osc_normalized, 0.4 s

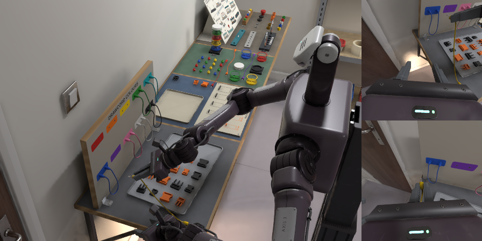R 594 152 173, 77 31 -55, 37 -93 0, 10. L 495 312 121, 72 -37 -59, -45 -89 0, 56. Base. Camera 77 1091 1276, 27 -73 -63, -94 -35 0

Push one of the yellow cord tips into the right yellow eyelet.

[-0.211, -0.054, 0.555, 0.093, -0.209, 0.041, 1.00, 0.000, 0.000, 0.000, 0.000, 0.000, 0.000, -0.02, 0.000, 0.000, 0.000]
